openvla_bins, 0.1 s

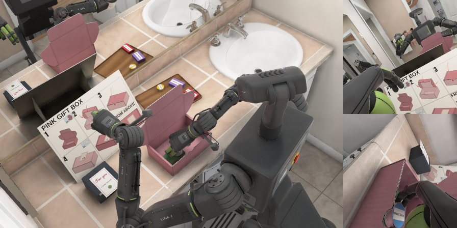R 23 153 1574, -19 33 92, -83 45 -33, 46, tips 15 15 124, 24 76 126, 7 75 125, -10 42 56, -22 42 51. L -231 38 1297, -22 25 94, 72 69 -2, 50, tips 15 -15 124, 23 -79 125, 6 -79 125, -10 -40 66, -21 -39 60. Base. Camera 1356, -6 -63 -77

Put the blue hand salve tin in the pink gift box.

127 122 121 128 128 128 158 128 123 128 128 134 128 128 134 128 128 127 130 127 128 129 128 128 128 128 128 128 133 128 128 128 128 128 128 128 128 128 128 128 128 128 128 128 128 128 128
